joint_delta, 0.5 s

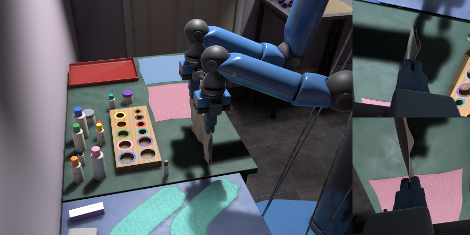R joints 23 0 113 0 -113 -99, 399 -349 941, 0 0 -100, 97 -24 0, 2. L joints -46 29 72 0 -101 122, 447 -167 941, 0 -1 -100, 97 -24 0, 2. Torso joints 772. Base. Camera 892 489 1565, -36 -71 -60, -89 45 1

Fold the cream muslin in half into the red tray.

R500503505500491500498 L500502506500492500498
